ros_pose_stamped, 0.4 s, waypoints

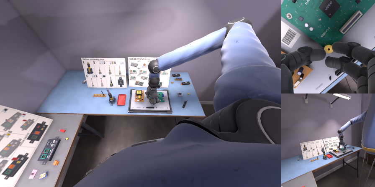R 506 -289 829, -3 1 -100, -97 -23 2, 4, tips 0 -16 159, 15 16 161, -15 5 158. Base. Head -22 54. Camera 124 -35 1569, 54 -22 -81, -37 -93 0
pose: {position: {x: 0.5057, y: -0.2891, z: 0.8285}, orientation: {x: 0.783, y: -0.621, z: -0.014, w: 0.004}}
gripper: {position: 0.0040}
thumb: {thumb_x: 0.0000, thumb_y: -0.0158, thumb_z: 0.1591}
index: {index_x: 0.0152, index_y: 0.0162, index_z: 0.1605}
middle: {middle_x: -0.0152, middle_y: 0.0051, middle_z: 0.1577}
base: {forward: 0.0000, left: 0.0000, turn_left: 0.000}
head: {pan: -0.384, tilt: 0.944}

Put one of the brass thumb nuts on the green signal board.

pose: {position: {x: 0.5094, y: -0.2906, z: 0.8265}, orientation: {x: 0.520, y: -0.854, z: -0.012, w: 0.000}}
gripper: {position: 0.0000}
thumb: {thumb_x: 0.0000, thumb_y: -0.0109, thumb_z: 0.1564}
index: {index_x: 0.0152, index_y: 0.0084, index_z: 0.1566}
middle: {middle_x: -0.0152, middle_y: 0.0049, middle_z: 0.1576}
base: {forward: -0.0005, left: 0.0002, turn_left: 0.000}
